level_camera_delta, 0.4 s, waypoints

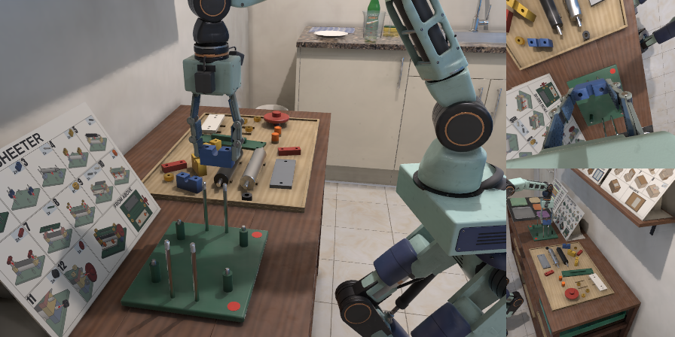R -76 346 815, 1 100 1, 96 -1 -28, 67. Base. Camera 548, 0 44 90, 100 1 0

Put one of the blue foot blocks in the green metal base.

R488511474500489501487 B500500500
